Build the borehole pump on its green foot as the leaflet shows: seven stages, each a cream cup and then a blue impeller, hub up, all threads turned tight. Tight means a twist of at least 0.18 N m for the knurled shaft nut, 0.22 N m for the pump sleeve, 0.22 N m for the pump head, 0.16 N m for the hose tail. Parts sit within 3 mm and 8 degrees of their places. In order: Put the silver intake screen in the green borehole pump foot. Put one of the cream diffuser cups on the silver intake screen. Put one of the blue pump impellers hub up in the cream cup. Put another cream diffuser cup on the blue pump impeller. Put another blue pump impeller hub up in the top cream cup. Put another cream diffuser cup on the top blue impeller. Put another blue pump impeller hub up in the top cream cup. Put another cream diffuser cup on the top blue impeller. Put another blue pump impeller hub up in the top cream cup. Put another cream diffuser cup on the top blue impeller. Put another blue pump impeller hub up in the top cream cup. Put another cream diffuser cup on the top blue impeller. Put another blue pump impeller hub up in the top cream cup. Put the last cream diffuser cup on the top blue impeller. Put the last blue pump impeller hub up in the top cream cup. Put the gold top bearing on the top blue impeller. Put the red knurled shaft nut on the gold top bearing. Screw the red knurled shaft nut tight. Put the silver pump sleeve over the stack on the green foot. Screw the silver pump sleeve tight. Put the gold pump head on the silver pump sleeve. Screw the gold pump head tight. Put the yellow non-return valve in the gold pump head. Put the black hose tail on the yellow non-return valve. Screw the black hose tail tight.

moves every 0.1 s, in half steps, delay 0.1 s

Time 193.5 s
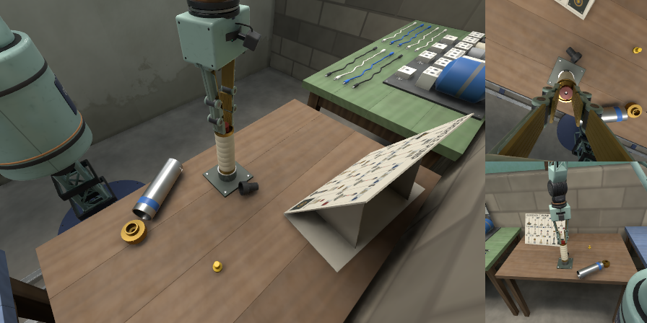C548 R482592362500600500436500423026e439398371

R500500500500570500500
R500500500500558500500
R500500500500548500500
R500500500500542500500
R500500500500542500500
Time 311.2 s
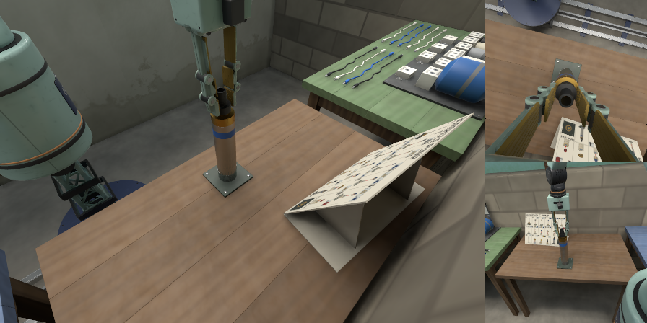C548 R482577362500600500574500567042e428388374

R500502500500580500500
R500502500500580500500
R500502500500580500500
R500502500500582500500
R500502500500582500500
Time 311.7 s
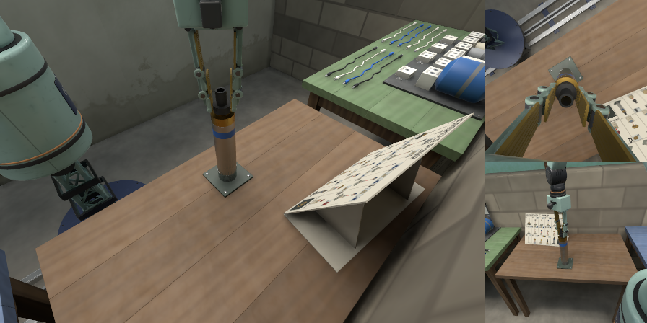C548 R482577362500600500600500497042e428388374

R500502500500580500500
R500502500500580500500
R500502500500580500500
R500502500502580499500
R500502500502580499500
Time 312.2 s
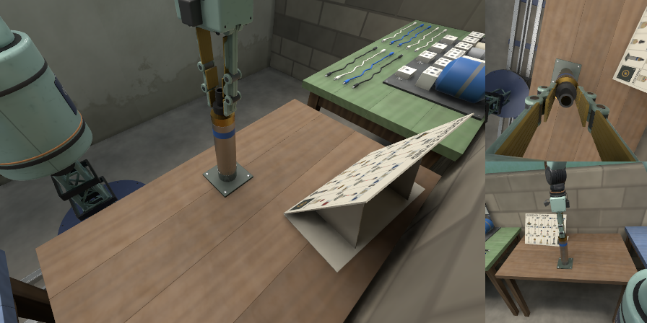C548 R482577362500600500563500422042e428388374

R500502500500580500500
R500502500500580500500
R500502500500580500500
R500502500500580500500
R500502500500580500500
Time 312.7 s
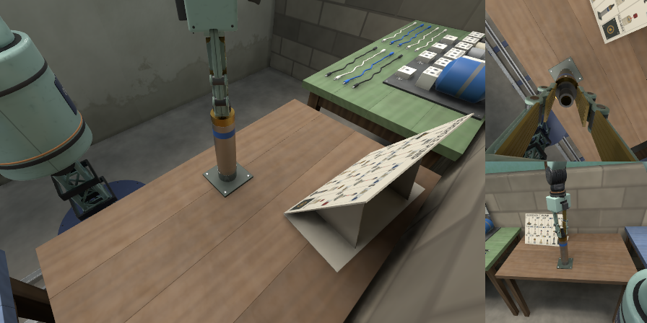C548 R482577362500600500490500400042e428388374

R500502500500580500500
R500502500500580500500
R500502500500580500500
R500502500502582499500
R500502500500582500500
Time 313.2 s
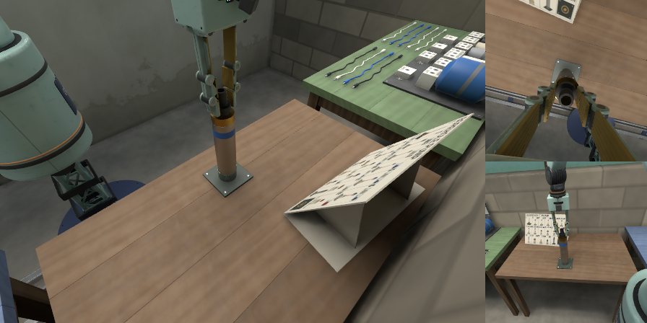C548 R482577362500600500429500430042e428388374

R500502500500580500500
R500502500500580500500
R500502500500580500500
R500504500500580500500
R500504500500580500500
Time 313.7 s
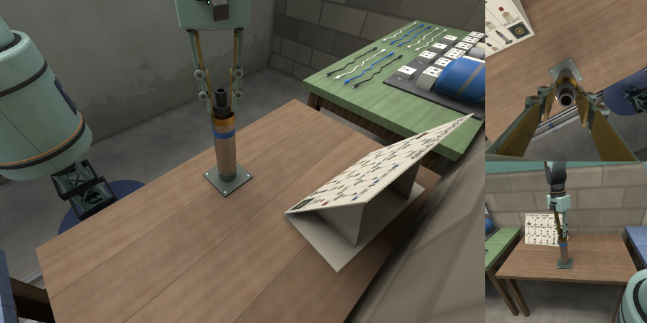C548 R482577362500600500400500508042e428388374

R500504500500580500500
R500504500500580500500
R500504500500580500500
R500504500500582500500
R500504500499580498500
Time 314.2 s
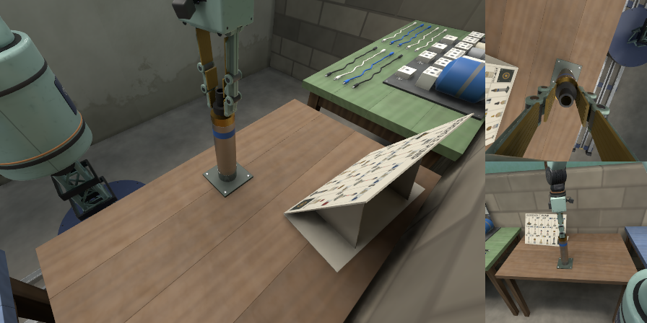C548 R482577362500600500429500570042e428388374

R500504500499580498500
R500504500500580500500
R500504500500570500513
R500504500500540500500
hold
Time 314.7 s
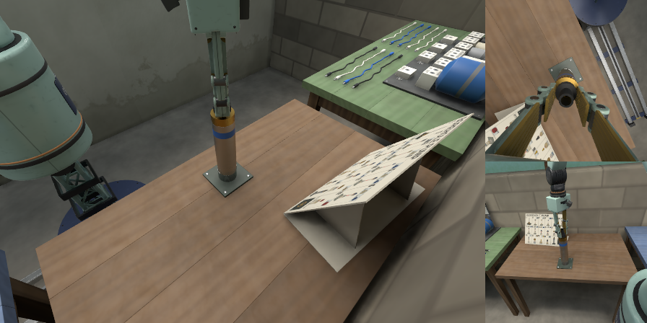C548 R482577362500600500499500600044e428388374

hold
hold
hold
hold
R500500500500466500500
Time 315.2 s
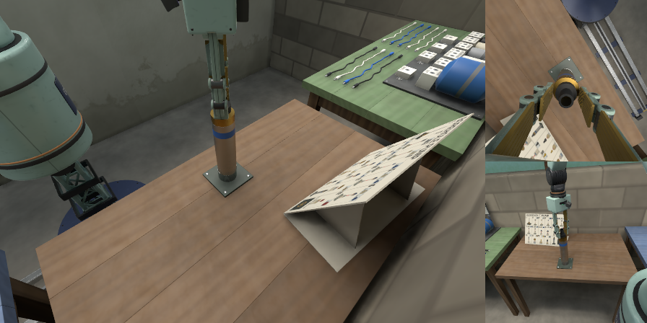C548 R482578362500600500500500600055e429389374

R500500500500430500500
R500500500500418500500
R500500500500420500500
R500500500500420500500
R500500500500420500500
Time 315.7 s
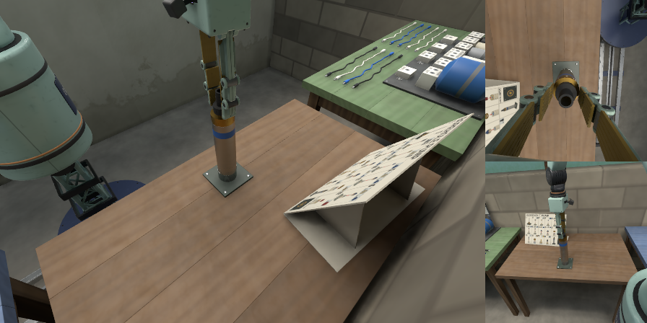C548 R482578362500600500434500575055e429389374

R500500500500420500500
R500500500500420500500
R500500500500420500500
R500500500500420500500
R500500500500420500500
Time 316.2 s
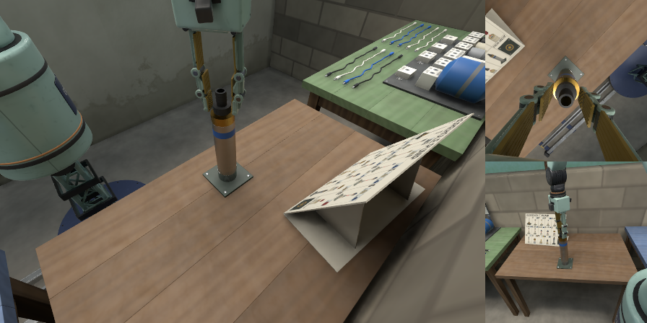C548 R482578362500600500400500507055e429389374

R500500500500420500500
R500500500500420500500
R500500500500420500500
R500500500500420500500
R500500500500420500500
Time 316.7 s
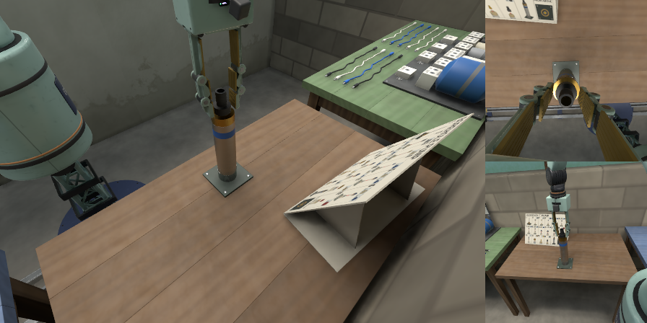C548 R482578362500600500419500441055e429388374

R500500500500420500500
R500500500500420500500
R500500500500420500500
R500500500500420500500
R500500500500420500500
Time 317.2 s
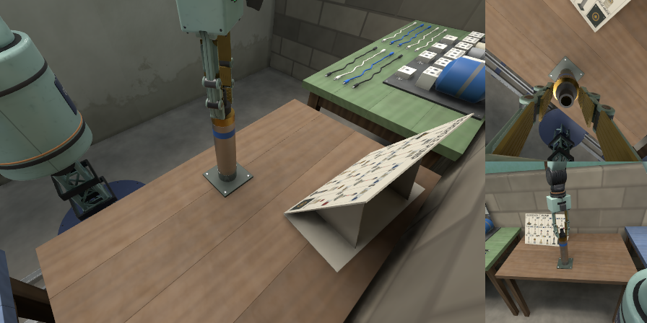C548 R482578363500600500483500401055e429388374

R500500500500420500500
R500500500500420500500
R500500500500420500500
R500500500500420500500
R500500500500420500500
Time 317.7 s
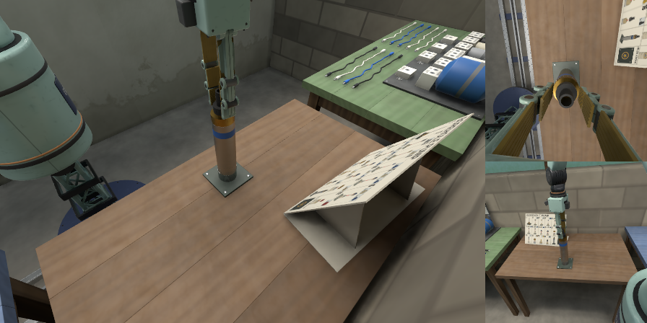C548 R482578363500600500557500418055e429388374

R500500500500420500500
R500500500500420500500
R500500500500420500500
R500500500500420500500
R500500500500420500500
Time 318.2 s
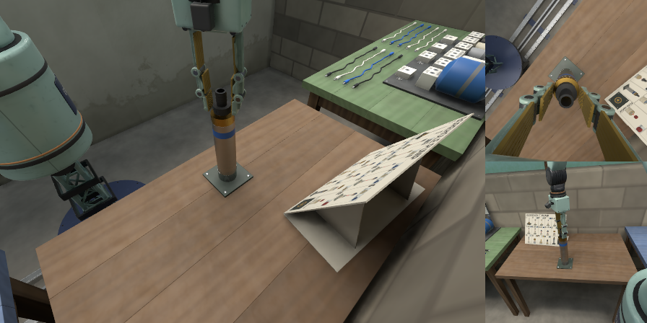C548 R482578363500600500598500481055e429389374

R500500500500420500500
R500500500500420500500
R500500500500420500500
R500500500500420500500
R500500500500420500500
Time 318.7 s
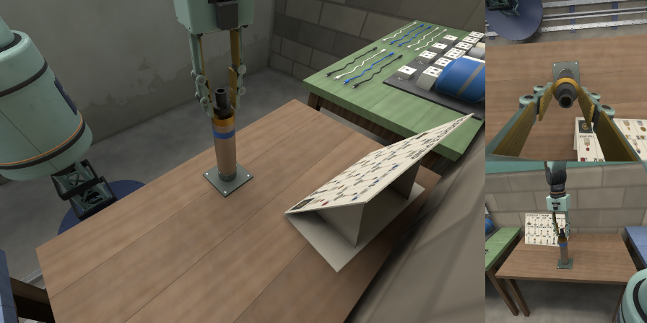C548 R482578363500600500579500562055e429389374

R500500500500420500500
R500500500500430500500
R500500500500462500500
hold
R500500500500500500500
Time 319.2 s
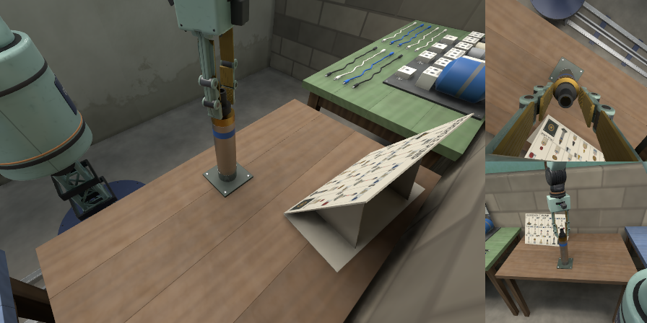C548 R482578363500600500541500591055e429389374

R500500500500500500478
hold
hold
hold
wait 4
R500500500500534500500
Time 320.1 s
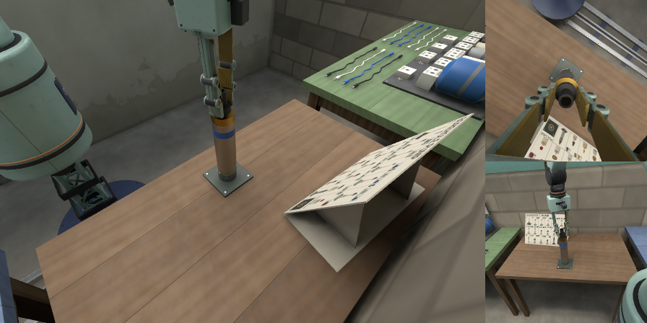C548 R482578362500600500541500591042e429389374

R500500500500568500500
R500500500500582500500
R500500500500580500500
R500500500500580500500
R500500500500580500500
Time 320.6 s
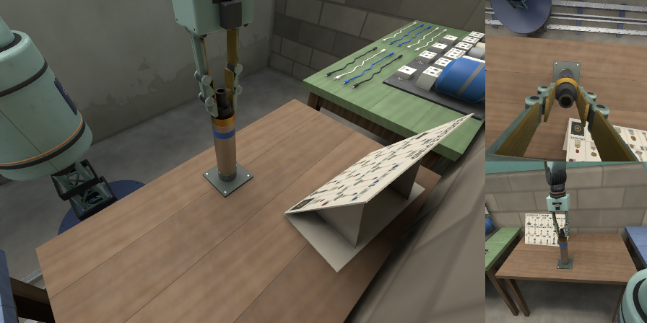C548 R482578363500600500587500548042e429389374

R500500500499580498500
R500500500499580498500
R500500500500580500500
R500500500500580500500
R500500500500580500500
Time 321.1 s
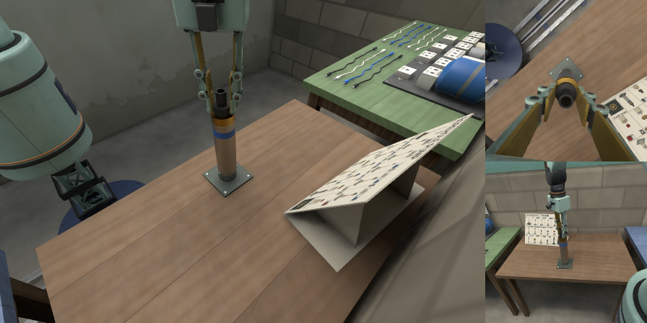C548 R482578363500600500596500473042e429389374

R500500500500580500500
R500500500500580500500
R500500500500580500500
R500500500500580500500
R500500500500580500500
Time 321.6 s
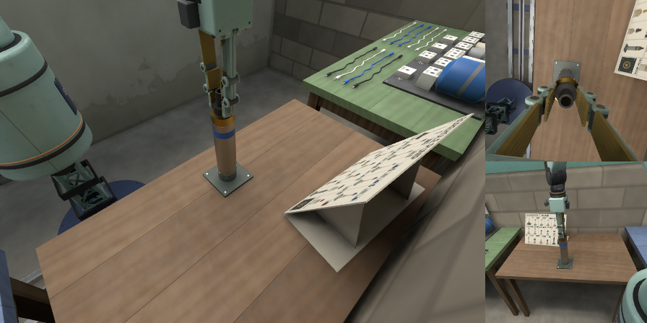C548 R482578362500600500557500418042e429389374

R500500500500580500500
R500500500500580500500
R500500500500580500500
R500500500500580500500
R500500500500580500500
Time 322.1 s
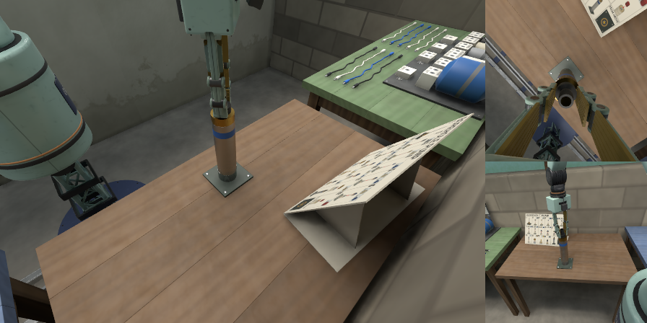C548 R482578362500600500483500401042e429389374

R498500501500580500500
R498500501500580500500
R500500500500580500500
R500500500500580500500
R500500500500580500500
